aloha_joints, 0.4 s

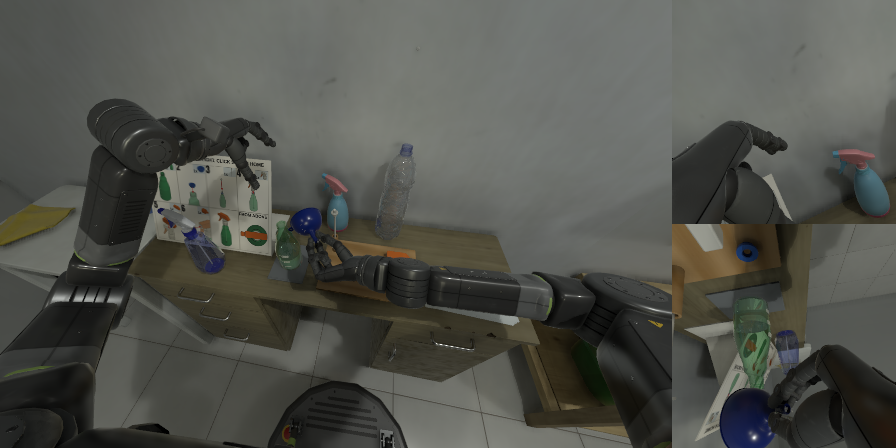R joints 67 34 -90 122 13 -27 -87, 421 96 205, 70 68 20, -32 55 -77, 3, tips 15 36 124, 23 52 125, 7 56 126, -10 43 56, -22 42 51. L joints 49 43 -13 122 49 -85 39, 512 225 346, 36 -29 -89, -92 5 -38, 96, tips 15 10 124, 23 -99 126, 7 -104 126, -10 -40 66, -21 -39 59. Torso joints 270. Base. Head 7 44. Camera 103 11 610, 68 9 -73, 12 -99 -1
[0.864, 0.757, -0.231, 2.138, 0.861, -1.485, 0.672, 1.00, 0.015, 0.010, 0.124, 0.023, -0.099, 0.126, 0.007, -0.104, 0.126, -0.010, -0.040, 0.066, -0.021, -0.039, 0.059, 1.168, 0.591, -1.579, 2.127, 0.225, -0.466, -1.511, 0.03, 0.015, 0.036, 0.124, 0.023, 0.052, 0.125, 0.007, 0.056, 0.126, -0.010, 0.043, 0.056, -0.022, 0.042, 0.051, 0.270, 0.000, 0.000, 0.000, 0.121, 0.762]

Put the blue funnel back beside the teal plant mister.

[0.798, 0.784, -0.276, 2.280, 0.631, -1.398, 0.592, 1.00, 0.015, 0.010, 0.124, 0.024, -0.103, 0.126, 0.007, -0.103, 0.125, -0.010, -0.040, 0.066, -0.021, -0.039, 0.059, 0.795, 0.577, -1.294, 2.176, 0.053, -0.599, -1.239, 0.00, 0.015, 0.049, 0.119, 0.022, 0.047, 0.124, 0.006, 0.048, 0.122, -0.011, 0.043, 0.055, -0.022, 0.042, 0.051, 0.271, 0.000, 0.000, 0.000, 0.121, 0.762]
